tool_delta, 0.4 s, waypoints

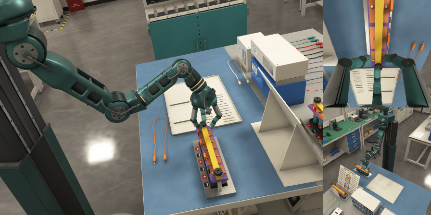R 41 728 908, -2 100 1, -91 -2 42, 35, tips 0 -26 153, 22 13 152, -22 13 152. Base. Camera 880, -10 57 82, 98 18 0

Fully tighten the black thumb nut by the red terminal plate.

R469524510502499472501t500500500i499500500m500500500 B500500500
